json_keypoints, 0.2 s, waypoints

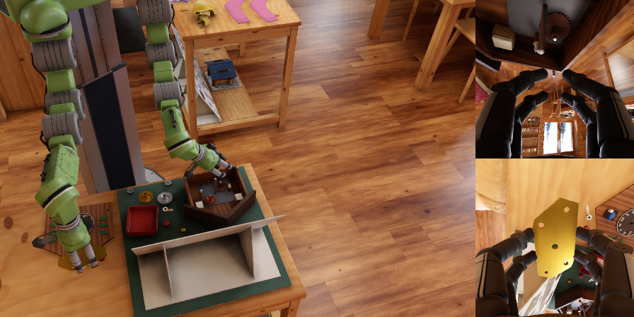R 567 -499 220, 0 0 -100, -97 25 0, 51, tips 19 -33 146, 18 34 146, -18 34 146, -18 -34 146. L 548 63 127, 13 63 -76, -98 20 0, 19, tips 18 17 147, 18 -17 147, -18 -17 147, -18 17 147. Base. Camera 1287 -716 1277, -45 53 -72, 74 68 3
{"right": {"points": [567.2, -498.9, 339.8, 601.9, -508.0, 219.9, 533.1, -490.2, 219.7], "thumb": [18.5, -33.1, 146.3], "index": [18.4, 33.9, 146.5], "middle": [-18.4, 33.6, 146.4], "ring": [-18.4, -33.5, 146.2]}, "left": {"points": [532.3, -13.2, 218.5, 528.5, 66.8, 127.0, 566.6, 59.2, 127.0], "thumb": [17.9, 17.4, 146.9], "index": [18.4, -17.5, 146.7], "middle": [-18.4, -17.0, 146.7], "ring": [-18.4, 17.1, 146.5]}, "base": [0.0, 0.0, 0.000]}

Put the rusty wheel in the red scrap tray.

{"right": {"points": [567.2, -498.4, 340.5, 594.7, -505.9, 220.6, 540.4, -491.8, 220.4], "thumb": [18.5, -16.9, 141.9], "index": [18.4, 9.0, 139.8], "middle": [-18.4, 9.4, 139.8], "ring": [-18.4, -9.4, 139.6]}, "left": {"points": [531.3, -12.9, 193.6, 527.8, 67.0, 102.1, 566.0, 59.3, 102.2], "thumb": [17.9, 17.5, 146.9], "index": [18.4, -17.7, 146.8], "middle": [-18.4, -16.3, 146.7], "ring": [-18.4, 17.5, 146.4]}, "base": [0.1, 0.0, 0.000]}
